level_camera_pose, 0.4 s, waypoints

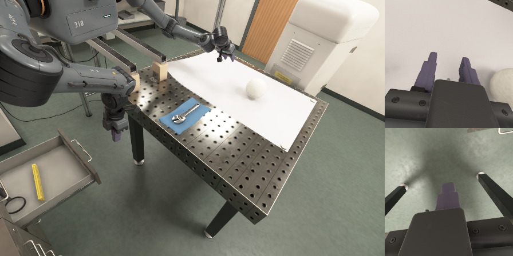R -223 640 507, -7 99 -8, -77 0 64, 0. L 307 474 1083, 52 71 48, 78 -17 -60, 40. Base. Camera 1425, 12 72 69, 99 -16 0
R444660377493599492423500564000 L577619521552571548578483440040 B500500500

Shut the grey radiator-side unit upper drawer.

R429693384491599489424500565000
